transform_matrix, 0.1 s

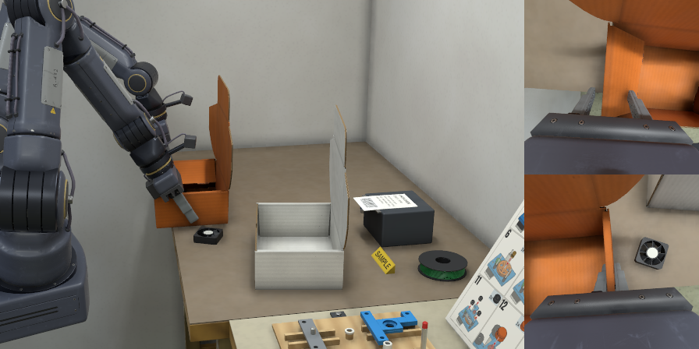R 419 -59 875, 47 -17 -87, -34 -94 0, 9. L 463 162 918, 24 -9 -97, -34 -94 0, 60. Base. Camera -162 -1395 1459, 47 82 -32, 87 -49 0
right matrix: 0.818 -0.337 0.467 0.419 -0.291 -0.942 -0.169 -0.059 0.496 0.003 -0.868 0.875; gripper: 0.009
left matrix: 0.911 -0.336 0.240 0.463 -0.324 -0.942 -0.086 0.162 0.255 0.000 -0.967 0.918; gripper: 0.060
base: 0.000 0.000 0.000

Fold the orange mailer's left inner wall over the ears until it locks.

right matrix: 0.817 -0.329 0.472 0.419 -0.285 -0.944 -0.165 -0.056 0.500 0.000 -0.866 0.873; gripper: 0.007
left matrix: 0.886 -0.327 0.327 0.472 -0.307 -0.945 -0.115 0.166 0.347 0.001 -0.938 0.891
